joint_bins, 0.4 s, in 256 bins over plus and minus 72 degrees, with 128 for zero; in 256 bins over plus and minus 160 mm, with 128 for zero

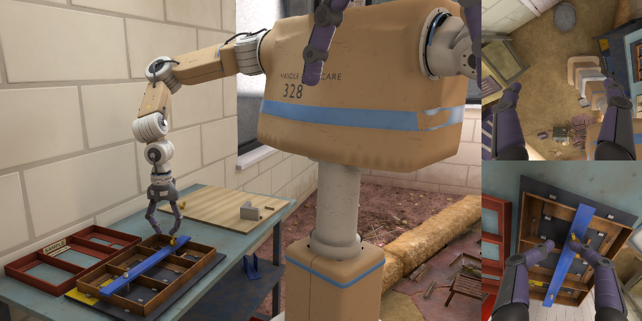R joints 74 64 -120 107 -48 -19 0, 257 -411 933, 0 0 -100, -61 80 0, 22, tips 0 -19 146, 0 19 146. L joints 145 16 -146 69 -84 59 -151, 425 329 1388, 0 0 -100, 0 -100 0, 126, tips 0 75 146, 0 -74 147. Torso joints 712. Base. Camera 703 485 1391, -61 -75 -25, -77 64 -1

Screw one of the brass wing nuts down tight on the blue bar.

126 125 129 132 127 124 134 45 128 128 128 128 128 128 128 128 128 128 128 128 128 255 128 128 128 128 128 128 128 128 128 128
